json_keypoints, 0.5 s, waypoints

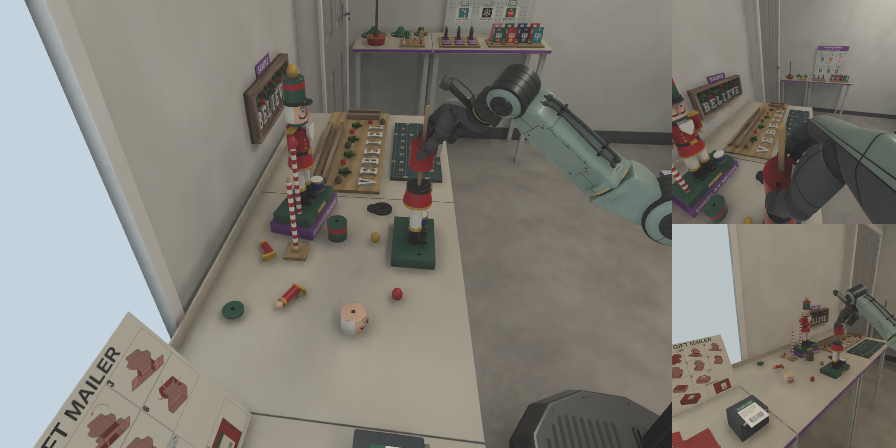R 645 -234 298, 55 -5 -83, -6 -100 2, 49, tips 20 20 149, 31 88 150, 8 89 150, -13 52 68. Base. Camera 654 651 739, 18 -77 -61, -98 -20 -3
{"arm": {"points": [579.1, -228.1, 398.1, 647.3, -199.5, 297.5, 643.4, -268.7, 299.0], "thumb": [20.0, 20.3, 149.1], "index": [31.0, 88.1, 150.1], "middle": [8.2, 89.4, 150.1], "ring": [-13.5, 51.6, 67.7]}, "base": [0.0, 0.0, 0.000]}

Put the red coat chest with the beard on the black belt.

{"arm": {"points": [579.2, -228.1, 351.1, 647.4, -207.2, 250.8, 644.2, -262.3, 252.3], "thumb": [20.4, 42.2, 145.1], "index": [29.8, 76.7, 148.2], "middle": [8.2, 77.8, 146.7], "ring": [-13.5, 50.7, 67.6]}, "base": [0.2, 0.0, 0.000]}
